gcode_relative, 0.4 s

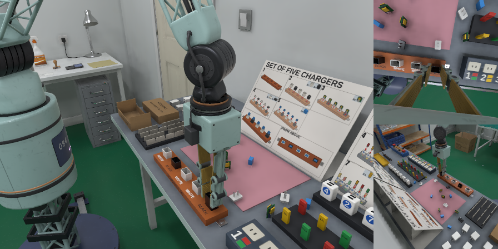R 645 -358 60, 0 0 -100, 42 -91 0, 32. Base. Camera 573 -895 536, 3 89 -45, 100 -6 -5

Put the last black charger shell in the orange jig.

G91 G1 X-0.3 Y0.2 Z-7.9 A0.0 B0.0 C0.0 S0.0
